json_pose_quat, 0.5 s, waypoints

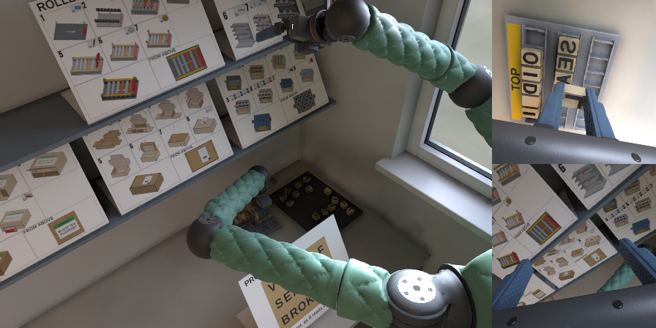R 589 441 945, 69 52 -51, 29 -84 -46, 110. L 816 477 79, 0 0 -100, -94 -35 0, 25. Base. Camera -372 643 1442, 74 -8 -67, -15 -99 -5
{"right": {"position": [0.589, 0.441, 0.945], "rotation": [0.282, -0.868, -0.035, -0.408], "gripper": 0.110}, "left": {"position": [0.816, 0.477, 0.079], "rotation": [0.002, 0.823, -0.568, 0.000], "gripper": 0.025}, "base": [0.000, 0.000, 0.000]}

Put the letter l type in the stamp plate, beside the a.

{"right": {"position": [0.590, 0.440, 0.945]}, "left": {"position": [0.822, 0.499, 0.071], "rotation": [-0.003, 0.841, -0.540, 0.001], "gripper": 0.000}, "base": [0.000, 0.000, 0.001]}
